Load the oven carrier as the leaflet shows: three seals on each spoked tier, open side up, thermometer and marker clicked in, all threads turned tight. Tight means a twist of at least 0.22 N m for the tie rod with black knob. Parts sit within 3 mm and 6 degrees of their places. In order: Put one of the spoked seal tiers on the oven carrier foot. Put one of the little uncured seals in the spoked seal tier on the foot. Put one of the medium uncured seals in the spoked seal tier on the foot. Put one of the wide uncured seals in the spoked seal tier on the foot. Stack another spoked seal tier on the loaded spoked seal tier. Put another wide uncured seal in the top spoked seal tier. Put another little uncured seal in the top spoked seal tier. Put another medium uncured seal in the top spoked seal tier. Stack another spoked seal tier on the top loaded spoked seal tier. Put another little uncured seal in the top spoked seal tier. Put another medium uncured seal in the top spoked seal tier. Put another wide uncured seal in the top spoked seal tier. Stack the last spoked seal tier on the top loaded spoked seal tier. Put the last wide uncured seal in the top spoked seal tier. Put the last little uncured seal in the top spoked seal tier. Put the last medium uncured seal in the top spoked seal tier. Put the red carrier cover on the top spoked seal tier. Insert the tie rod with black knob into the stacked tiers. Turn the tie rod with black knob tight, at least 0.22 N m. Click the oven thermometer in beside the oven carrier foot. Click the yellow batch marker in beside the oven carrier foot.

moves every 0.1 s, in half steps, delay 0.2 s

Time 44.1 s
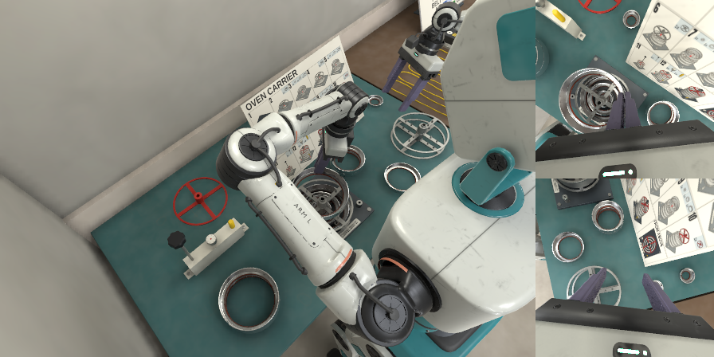C556 R587693448469594489469501595084e670630414 L523696383479598502506500600004e484610332

R461500586503536504500 L500512500e503508506
R458500587503538504500 L500502500e502500501
R455500585503538504500
R449504584503536504500
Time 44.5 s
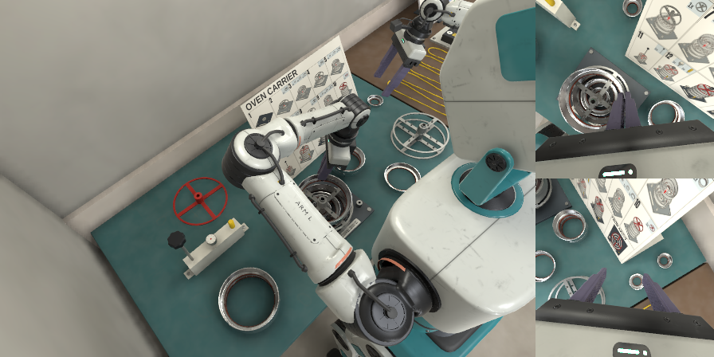C556 R580694467465594498496501600084e660629419 L525703383480598501505500600004e485613335

R446508585503536504500e416500521
R445522582503538504500e408506519
R449542579504538502500
R459560564504532502500
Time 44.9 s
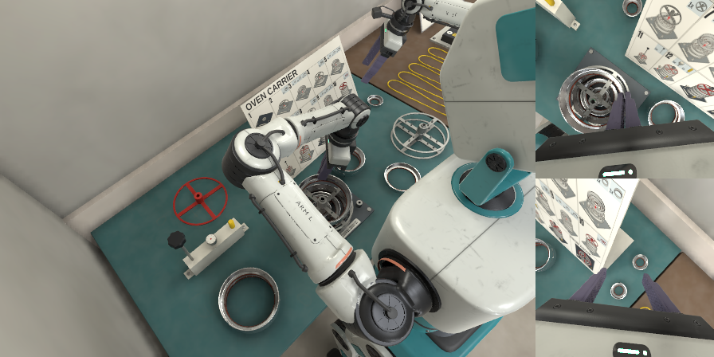C556 R570695485464593508524501597084e644629424 L525703383480598502506500600004e485613334

R470570543504522502500
R484568526504512502500
R492556511
R498536504502502501500
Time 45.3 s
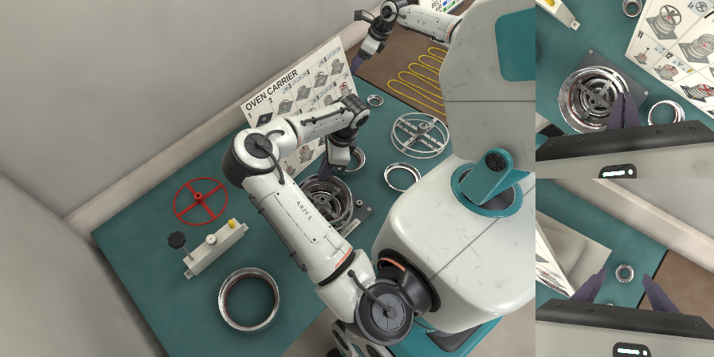C556 R561706499466593517545501589084e626636425 L525703383480598502506500600004e485613334

hold
R500502500
hold
hold
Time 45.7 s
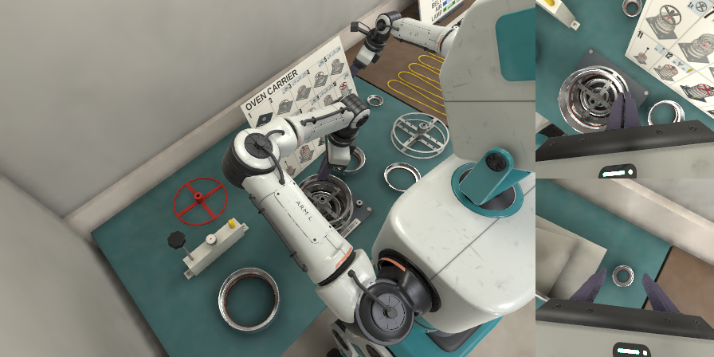C556 R560715500466592518548500588084e623641425 L525703383480598502506500600004e485613334

R496514500 L500502500
R494528499 L498508499497500501500
R495534497 L498516499
R498530499 L501520498
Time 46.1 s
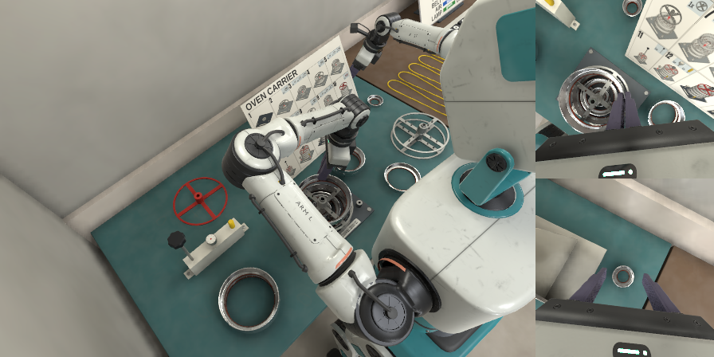C556 R560716500466592518548500588084e622641425 L525703383480598501506500600004e485613334

R498524499 L501516498
R498518499 L500512500498500499500
R500508500 L500508500
L500506500
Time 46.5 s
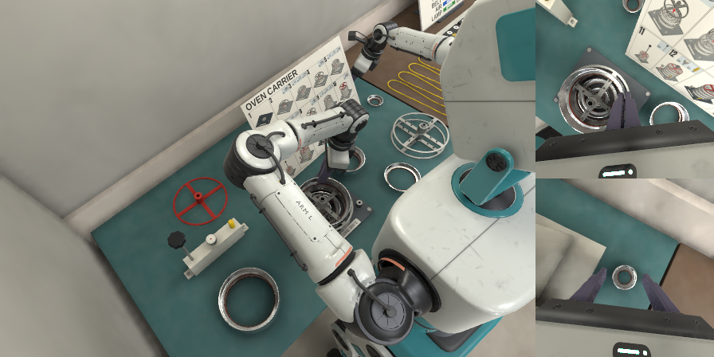C556 R559723500466592518547500588084e621645425 L525707383480598501506500600004e486615336

hold
hold
hold
R500500500500500500460 L500502500502500501540
R500500500500500500460 L500502500502500501540
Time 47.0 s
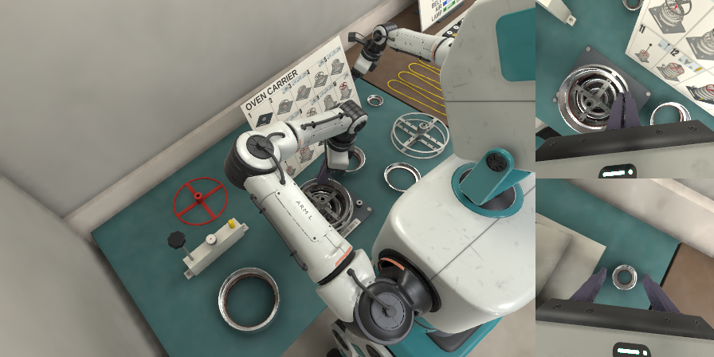C556 R559723500466592518547500588084e620646424 L525708383480598500506501600004e486616336

R500500500500500500460 L498500499500500500540
L498500499500500500540
L500500500500500500540
R500500500500500500460 L500500500500500500540
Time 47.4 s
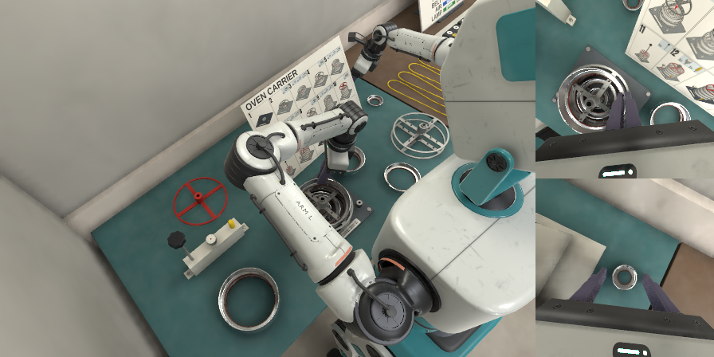C556 R559723500466592518547500588075e620646424 L525709383480598501505501600017e485616336

R500500500500500500490 L500500500500500500540
R500500500500500500490 L500500500500500500533
R500500500500500500490
hold
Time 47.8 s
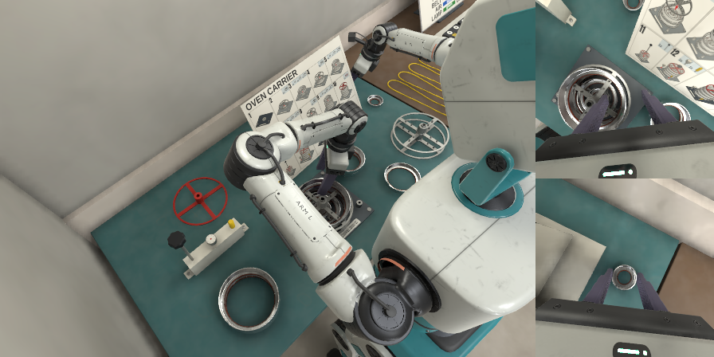C556 R559723500466592518547500588056e620646424 L525709383480598501506501600088e485616336

R500496500 L500496500
R500474500 L502476501
R501444498 L498452499
R501416498 L483436489501500498500
R501402498 L467434478500500496500
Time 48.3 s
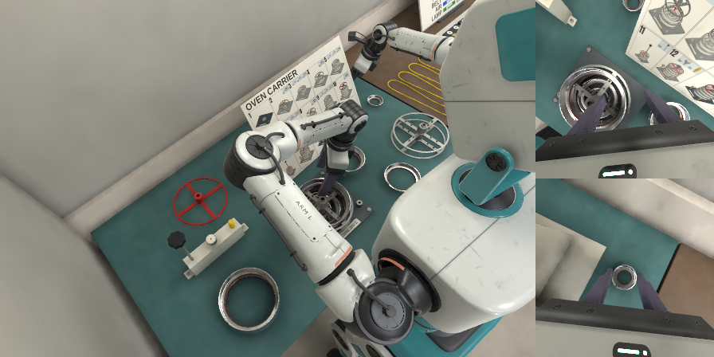C556 R559721500466592519548500588056e621644425 L525707383480598501506501600090e485615335

R499396497 L445448462500500496500e451472435
R500394496 L429464451499500493500e442482422
R504396484500498500500 L421476444498500492500e438496413
R509402466500494500500 L421484444498500492500e441506410
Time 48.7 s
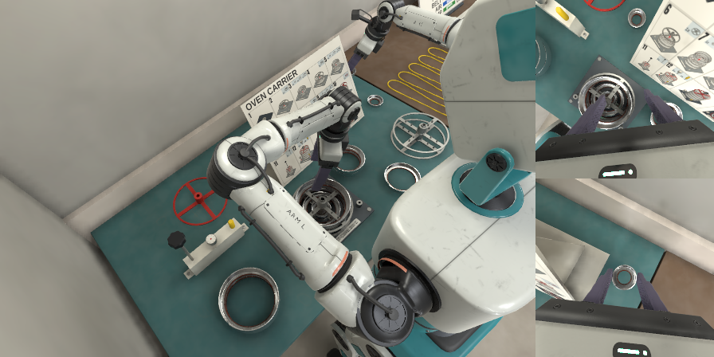C556 R559701500466592519548500588056e625634425 L518693379483598501506500600090e478609326

R518422441500492500500 L421486444499500493500e448510407
R523442419498492499500 L421486444499498493500
R527466403498492499500e595472478 L421486444498498492500
R528484397497492501500e589482477 L421486444497500494500
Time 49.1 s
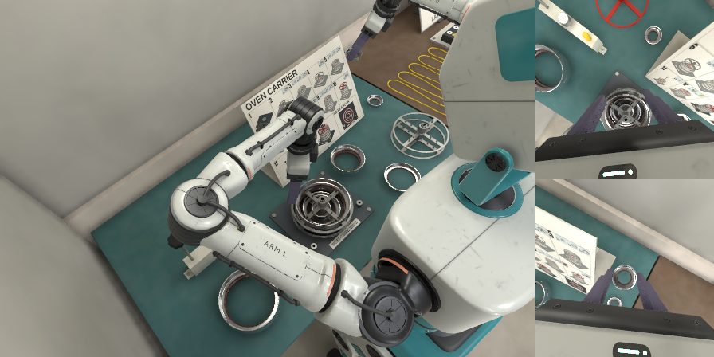C556 R561680493465592518545499589056e634623424 L501689366489599501506499600090e465610305

R528496392497492501500 L421484444498500495500
R526500391497490501500 L423484445499500493500
R517502391496490500500 L427486450498500495500
R511502390496490498500 L435488456497500496500
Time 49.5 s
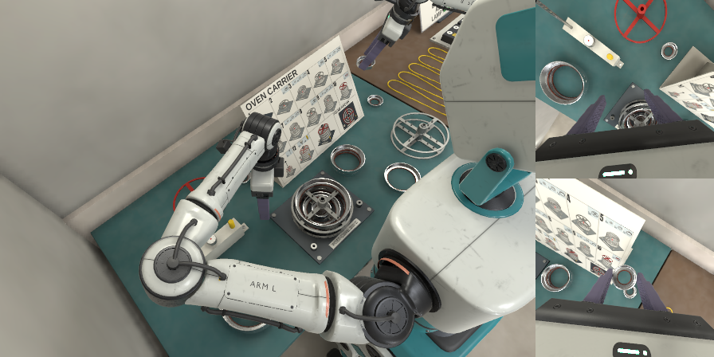C556 R567675471464592517540499592056e655619419 L483686354495600501506500600090e458614284

R506502390498490499500 L446492465499500497500
R499500391498490499500 L460494472e502506467
R490500391498490499500 L479496484
R483502391497490501500e501486494
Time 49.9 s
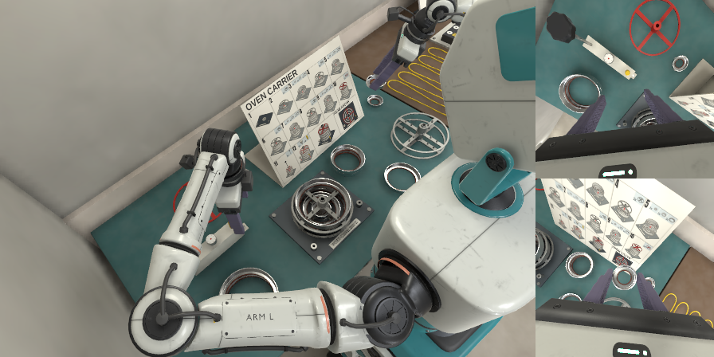C556 R570675447463592514533499594056e666621414 L469683344500600501506499600090e457620270

R476502392497490501500e491484500
R468502395497490501500e477478506 L500500500498500499500
R460502397498490499500
R453500400498490499500
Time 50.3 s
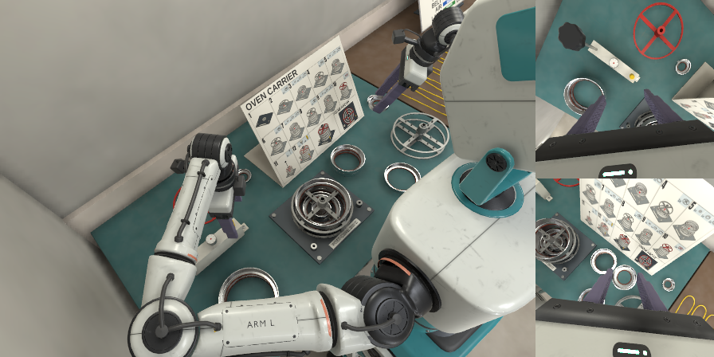C556 R567675424462592511527499596056e668619413 L467683342500600500506500600090e457620268

R447500404497490501500
R441500407497490501500
R434500411499490502500e406454507
R431500413499490502500e398454500
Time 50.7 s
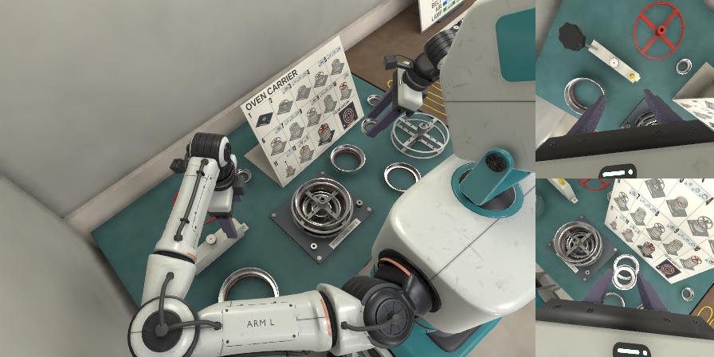C556 R558676402462592509520499598056e656611416 L466683342500600500506500600090e457620268

R428500419499490502500e395462494
R425504424497492501500e391470487
R423514427499492502500
R425526428499492502500
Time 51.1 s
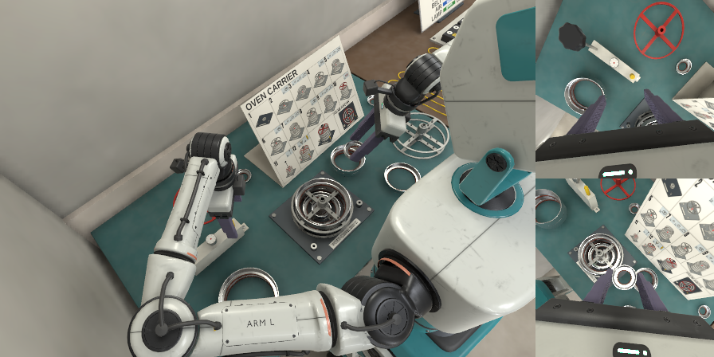C556 R543676383462592506513499599056e633601416 L466683342500600500506500600090e457619268

R435548438499492502500
R448568452499492502500
R469578472
R485574490e460528499
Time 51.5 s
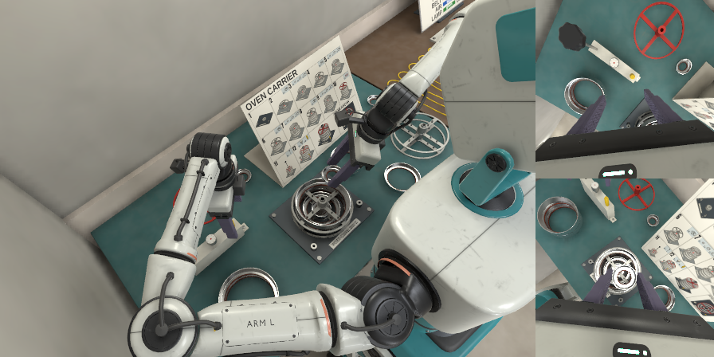C556 R527682368462592503507500600056e609599412 L466683342500600500506500600090e457619268

R496560500e475522500
R500542500
R500522500
hold
